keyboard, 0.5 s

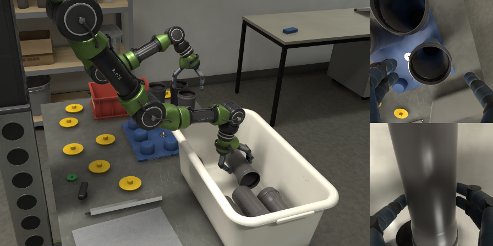R 244 940 1309, 49 87 11, 83 -50 27, 68, tips 0 -43 145, 12 42 147, -12 42 147. L 44 787 1682, -1 100 0, 99 1 -16, 103, tips 0 61 145, 12 -60 147, -12 -59 147. Base. Camera 1038, 2 50 86, 100 -4 0

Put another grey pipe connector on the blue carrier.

R> a4 r6 w3 k1 q5 l4 x15 L> d19 r15 s25 k2 e3 j2 z2 index 0 -1 0 middle 0 -2 0
